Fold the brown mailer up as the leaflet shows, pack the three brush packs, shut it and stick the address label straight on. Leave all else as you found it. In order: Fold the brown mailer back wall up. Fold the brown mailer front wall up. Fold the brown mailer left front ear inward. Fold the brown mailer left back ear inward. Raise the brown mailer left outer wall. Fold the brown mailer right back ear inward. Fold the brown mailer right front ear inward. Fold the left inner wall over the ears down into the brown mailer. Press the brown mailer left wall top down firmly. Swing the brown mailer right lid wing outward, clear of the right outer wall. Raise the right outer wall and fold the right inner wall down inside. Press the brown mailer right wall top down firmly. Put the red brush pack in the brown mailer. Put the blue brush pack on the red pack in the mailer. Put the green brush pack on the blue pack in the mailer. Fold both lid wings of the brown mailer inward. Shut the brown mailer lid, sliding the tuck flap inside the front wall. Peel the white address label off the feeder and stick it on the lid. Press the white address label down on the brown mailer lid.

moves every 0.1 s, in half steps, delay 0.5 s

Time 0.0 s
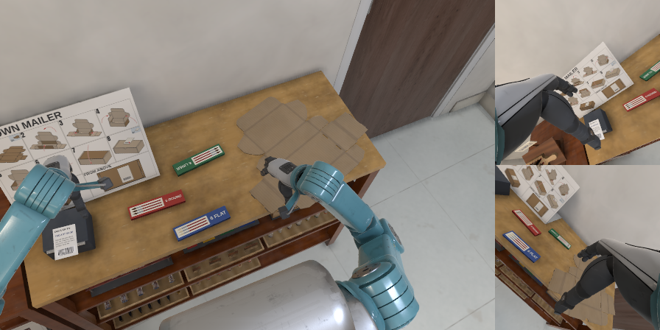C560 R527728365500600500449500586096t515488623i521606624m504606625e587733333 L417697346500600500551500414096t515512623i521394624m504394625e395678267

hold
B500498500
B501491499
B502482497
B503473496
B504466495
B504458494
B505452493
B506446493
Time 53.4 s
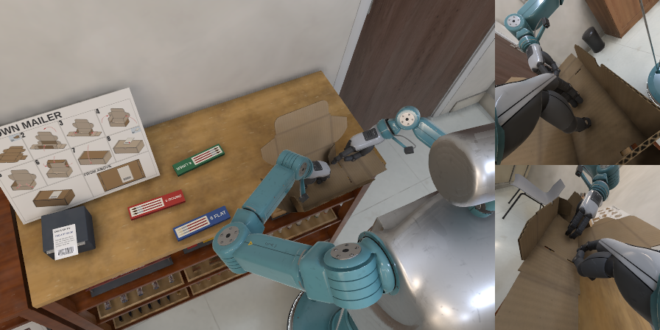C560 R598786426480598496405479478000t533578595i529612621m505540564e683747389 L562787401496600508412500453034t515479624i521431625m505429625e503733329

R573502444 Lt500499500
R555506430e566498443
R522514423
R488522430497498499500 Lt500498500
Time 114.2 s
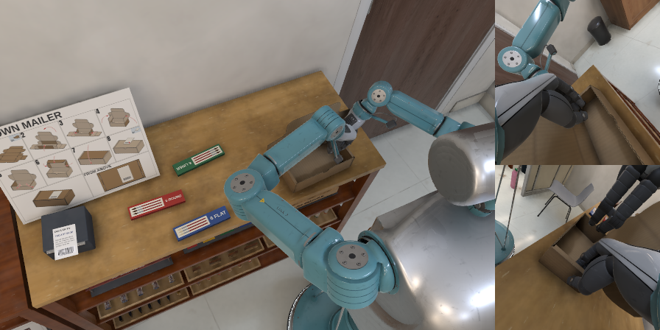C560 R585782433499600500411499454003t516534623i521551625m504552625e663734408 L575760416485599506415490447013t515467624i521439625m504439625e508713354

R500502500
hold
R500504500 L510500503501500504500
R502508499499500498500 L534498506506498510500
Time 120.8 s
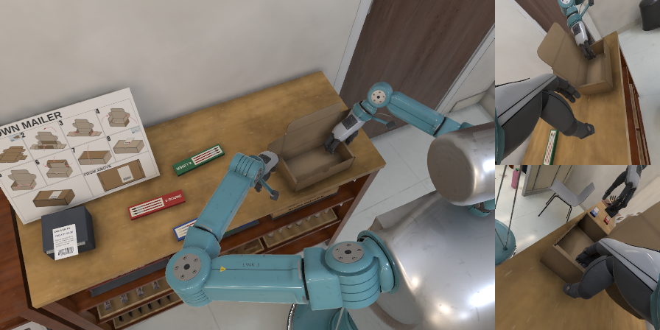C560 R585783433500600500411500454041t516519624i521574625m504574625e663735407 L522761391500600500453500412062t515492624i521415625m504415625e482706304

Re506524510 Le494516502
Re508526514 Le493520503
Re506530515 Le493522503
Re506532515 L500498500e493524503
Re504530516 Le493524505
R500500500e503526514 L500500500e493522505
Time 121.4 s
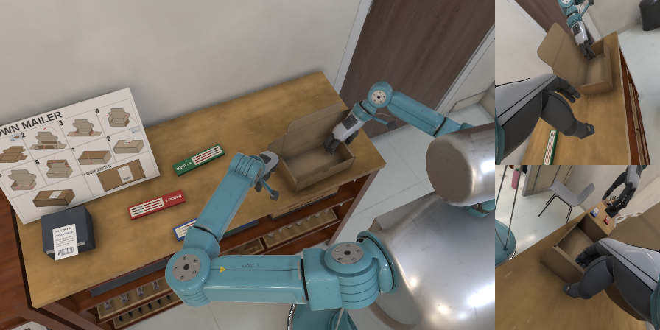C560 R585783433500600500411500454041t516519624i521574625m504574625e664738409 L522761391500600500453500412062t515492624i521415625m504415625e481708305

R500502500e502520512 L500502500e495518504
Re501514508 Le497512503
hold
hold
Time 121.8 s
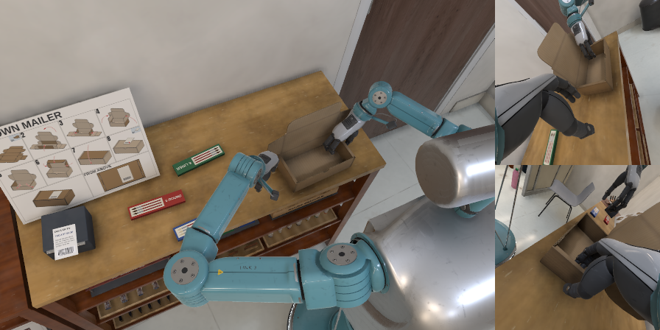C560 R585783433500600500411500454041t516519624i521574625m504574625e665744412 L522761391500600500453500412062t515492624i521415625m504415625e479713305

hold
hold
hold
R500466500
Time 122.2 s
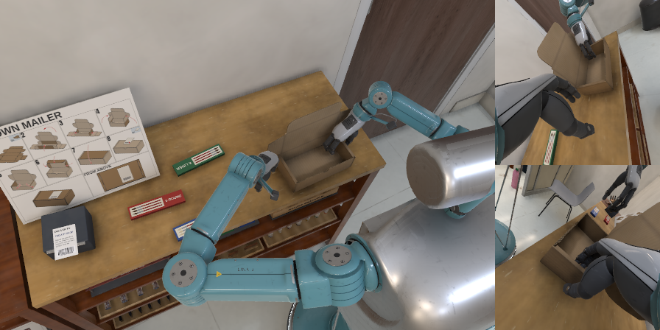C560 R585783433500600500411500454041t516519624i521574625m504574625e666748413 L522761391500600500453500412062t515492624i521415625m504415625e478715305

R504432499
R517424500
R531440497
R536466499
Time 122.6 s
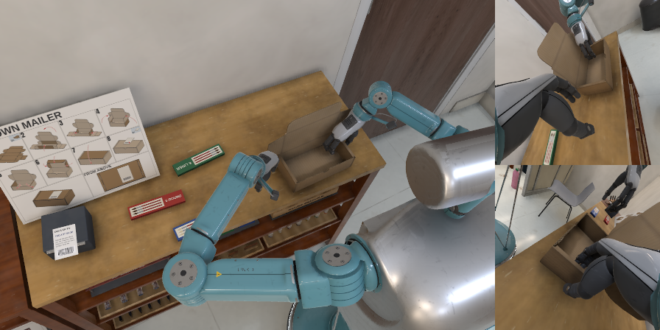C560 R585783433500600500411500454041t516519624i521574625m504574625e666747413 L522761391500600500453500412062t515492624i521415625m504415625e478715306

R532488500
R522504502
R511512502
R503516501
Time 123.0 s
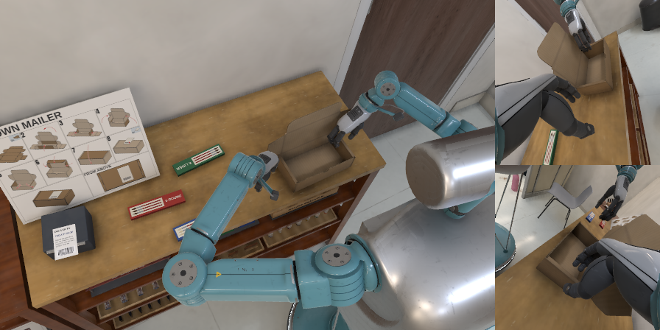C560 R589769433500600500411500454041t516519624i521574625m504574625e668743416 L522761391500600500453500412062t515492624i521415625m504415625e478715306

R500516500
R500516500
R500516500
R500516500
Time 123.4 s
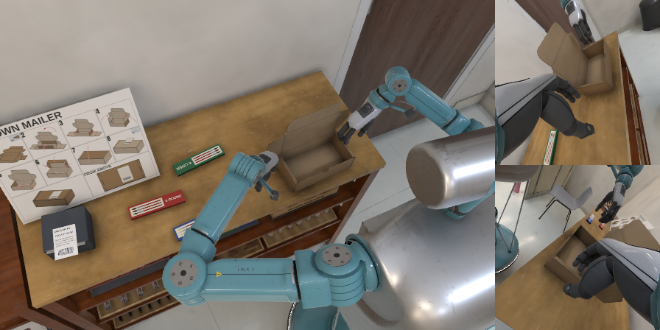C560 R594769433500600500411500454041t516519624i521574625m504574625e673743416 L522761391500600500453500412062t515492624i521415625m504415625e478715306

R500518500
R501524502m500502501
R503528501
Rm500505503
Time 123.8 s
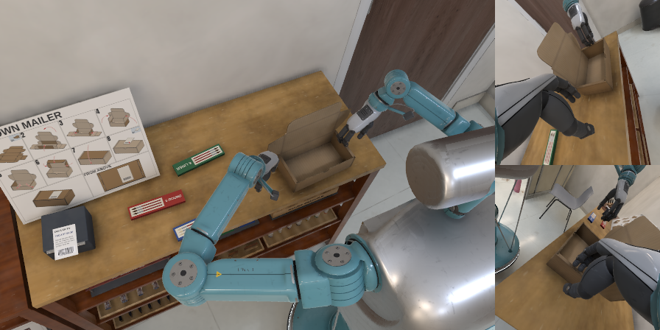C560 R594772433500600500411500454040t516519624i521574625m504574625e673744415 L522761391500600500453500412062t515492624i521415625m504415625e478715306

R505524502m499506505
Rm499507505
Ri499499500m499508506
Rm499510506
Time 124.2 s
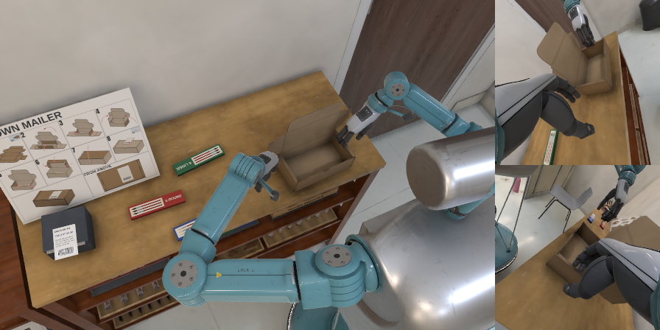C560 R593773433498600500411498454039t516519624i521575625m504570622e673745415 L522761390500600500453500412062t515492624i521415625m504415625e478715305

Rm499511507
Rm499512507
Ri501500500m499513507
R505524502t499498500i501502500m499516507 L496502501498498501500
R508496503500504494500t499493500i501509500m499523506 L463508499498488501500
